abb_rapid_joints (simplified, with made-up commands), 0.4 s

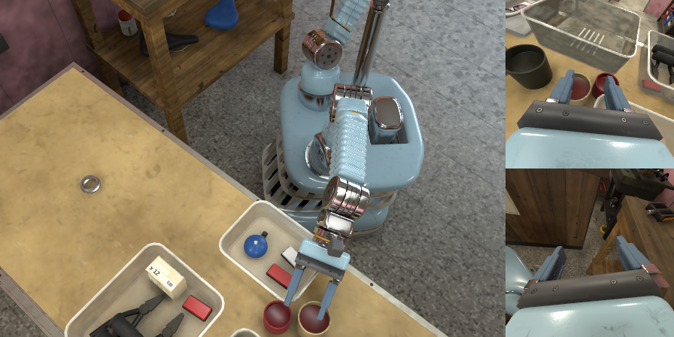R joints -17 -39 -16 115 15 56 104, 340 -270 937, 70 56 -45, 71 -59 38, 94. L joints 109 -10 30 68 20 40 159, 239 779 1008, 39 80 -46, 90 -44 0, 56. Torso joints 251. Camera 345 1036 1961, -2 -51 -86, -100 4 -1
T_ROB_R: MoveAbsJ [-16.6,-39.1,-16.2,115.2,14.8,55.8,103.8], v10, fine, tool0;
T_ROB_R: g_MoveTo 94.0;
T_ROB_L: MoveAbsJ [108.5,-9.6,30.2,68.5,19.7,39.7,158.8], v10, fine, tool0;
T_ROB_L: g_MoveTo 56.4;
Set_torso [250.5];

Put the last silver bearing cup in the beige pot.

T_ROB_L: MoveAbsJ [99.3,-12.0,30.2,71.3,27.4,42.7,148.0], v300, fine, tool0;
